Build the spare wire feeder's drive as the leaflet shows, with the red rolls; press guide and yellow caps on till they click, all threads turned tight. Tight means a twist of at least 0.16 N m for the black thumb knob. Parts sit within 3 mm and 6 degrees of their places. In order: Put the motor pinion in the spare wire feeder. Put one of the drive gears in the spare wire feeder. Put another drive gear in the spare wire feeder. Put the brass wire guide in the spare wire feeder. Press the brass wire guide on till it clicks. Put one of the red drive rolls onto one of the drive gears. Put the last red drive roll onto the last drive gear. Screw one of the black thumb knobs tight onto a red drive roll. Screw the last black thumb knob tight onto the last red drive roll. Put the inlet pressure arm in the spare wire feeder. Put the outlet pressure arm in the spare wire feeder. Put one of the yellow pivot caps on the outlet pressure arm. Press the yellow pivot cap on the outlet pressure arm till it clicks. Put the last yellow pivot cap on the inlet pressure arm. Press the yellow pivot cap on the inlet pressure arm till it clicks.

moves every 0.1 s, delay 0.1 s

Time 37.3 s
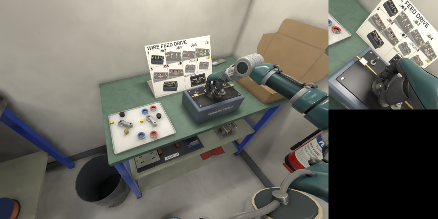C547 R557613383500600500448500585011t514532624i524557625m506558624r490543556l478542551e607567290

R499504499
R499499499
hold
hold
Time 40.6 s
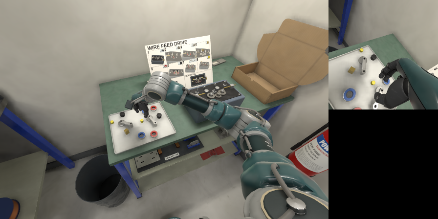C547 R470617353500600499431501572034t515522625i524571626m507571625r490540566l478539560e564594317

R457528483501496501500
R469528487
R482525492500498500500e489509496
R492515496
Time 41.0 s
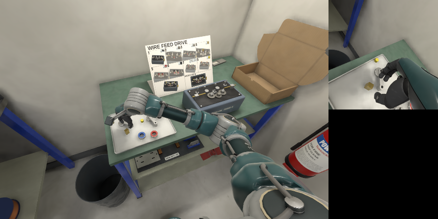C547 R454628347500600500428500569034t515522625i524571626m507571625r490540566l478539560e551602316

R498506498
hold
hold
hold
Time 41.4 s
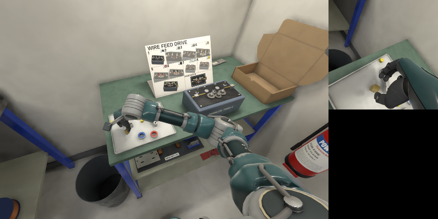C547 R452633346500600500427500568034t515522625i524571626m507571625r490540566l478539560e550603316

R500508499t500506500i500494500m500495500
R500515499
R500517499t500506500i500494500m500495500
R499510499t500505500i500494500m500495500
R499505499t500505500i500494500m500495500
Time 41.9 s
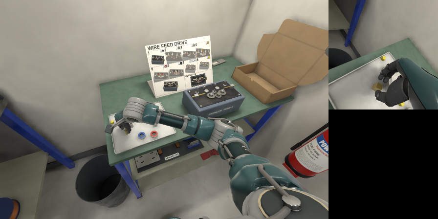C547 R452637346500600500427500569023t515528625i524565626m507566625r490540566l478539560e550605314

Rt500505500i500494500m500495500
Rt500505500i500494500m500495500
R500500498t500506500i500494500m500495500
Rt500500499i500499499m500494499
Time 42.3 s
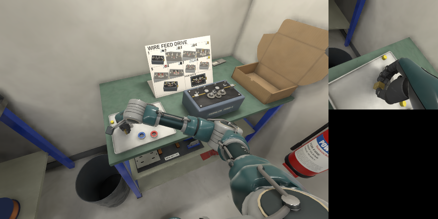C547 R452639347500600500427500569012t515532625i524559626m507560626r490540566l478539560e550605314

Rt500508497i499496498m500498498
Rt501516494i498493497m499495497r500500498l501501498
Rt502524492i498489497m499493496r500500497
Rt503524492i498489496m499490496r500500497l501500497
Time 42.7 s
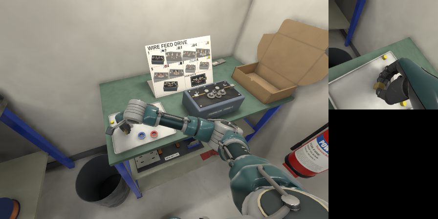C547 R452639346500600500427500569010t515533624i524557625m507559625r490540565l479539559e550605314

Rt503522492r500500497l500500498
Rt503518494i497490496m500491496r500500497l500500498
Rt503515495i497491497m500492496r500500497l500500498
Rr500500497l500501498
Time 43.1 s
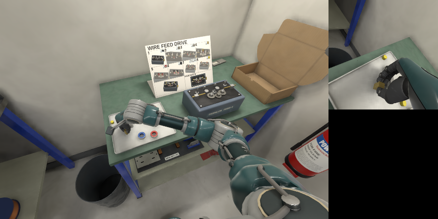C547 R452639346500600500427500569009t514535624i524557626m506559625r490540562l479540556e550605314

R502493500t503514496i498492497m499493497l500501498
R507482502500501500500t502513496i499493497m499494497r500501497l500501498
R518472507500503500500t502512497m499495498l500501498
R532468512500506500500t502511497i499494498l500501498
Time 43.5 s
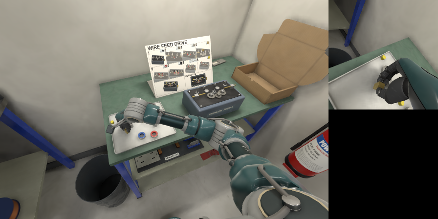C547 R453636347500600500427500569009t515534625i524557626m506559625r490540558l478541553e551604315

R542468516500508500500m500496498r499501499
R547470518500508500500t502511497
R549472519500508500500r500502499
R549473520500508500500t502510497e538477496
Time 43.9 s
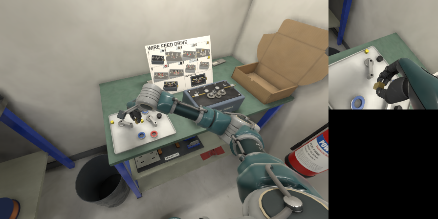C547 R468624353500600500434500575010t515534625i524557626m506559625r490541557l478542551e563598315

R549473519500509499500
R549473519500509499500
R550474518500508500500i499494498
R551476519500508500500
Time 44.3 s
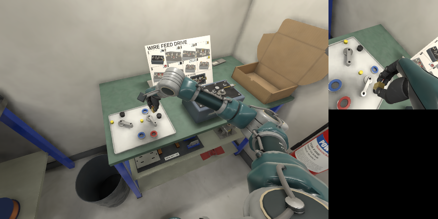C547 R488613361500600500444500583010t515534625i524558626m506559625r490543556l478542551e577589313

R552480520500509500500
R552484521500509499500
R553488521500508499500
R554492521500508499500
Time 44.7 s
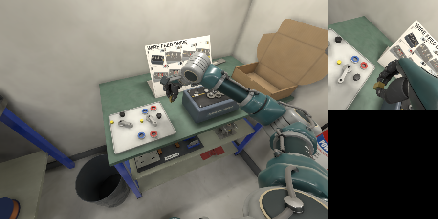C547 R510605369499600500454500589010t515534625i524557626m506559625r490543556l478542551e589581307

R555496521500509500500
R555499520500509500500
R555499520501509500500
R555499521501508499500t501511497
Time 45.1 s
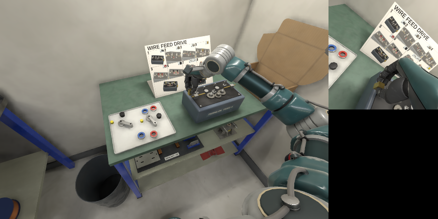C547 R532603378499600499465500594010t515534625i524557626m506559625r490543556l478542551e599575300

R555499521500508499500i498493498
R553500521500508500500t502512496m500495498
R545503517501507500500t502513496
R533508511501505499500
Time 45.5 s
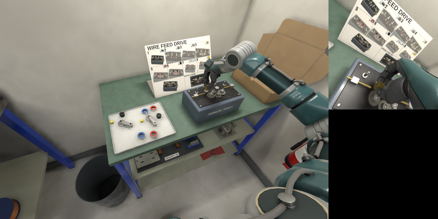C547 R554603387500600499476500597010t515534625i524557626m506559625r490543556l478542551e603570295

R518508506501503499500i499492497
hold
R501500499
R499499498500500500500
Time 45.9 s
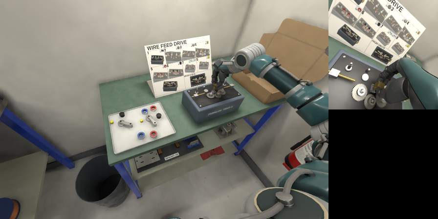C547 R563606391500600500481500598009t515534625i524557626m507559625r490543556l478542551e604569293

hold
hold
R499501499500497500500
R499502499500495500500
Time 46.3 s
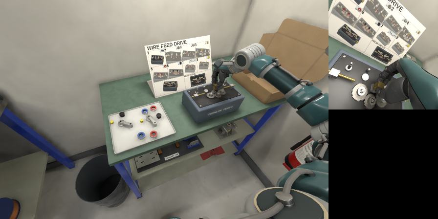C547 R563606391500600500480500598009t515534625i524557626m507559625r490543556l478542551e605569293

R499504498
R499504498
R499504498
R499503499
